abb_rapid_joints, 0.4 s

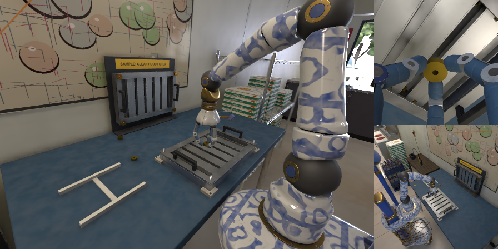R joints 40 10 32 120 -9 53 -101, 406 -76 964, -3 -4 -100, -15 99 -3, 22, tips 0 -19 146, 17 9 146, -16 9 146. Torso joints 502. Base. Camera 73 455 1301, 59 -70 -39, -74 -66 7
MoveAbsJ [39.9,10.0,31.7,120.2,-9.5,53.3,-101.1], vmax, fine, tool0;
g_MoveTo 21.8;
Set_thumb [0.0,-19.0,146.2];
Set_index [16.6,9.3,146.2];
Set_middle [-16.2,9.1,146.1];
Set_torso [502.5];
Set_base [0.0,0.0,0.0];

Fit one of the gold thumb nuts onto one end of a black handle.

MoveAbsJ [35.9,-6.7,36.9,136.4,2.9,50.7,-116.1], vmax, fine, tool0;
g_MoveTo 7.1;
Set_thumb [0.0,-10.9,142.9];
Set_index [7.8,2.4,141.3];
Set_middle [-7.8,2.6,142.0];
Set_base [0.0,0.1,0.0];
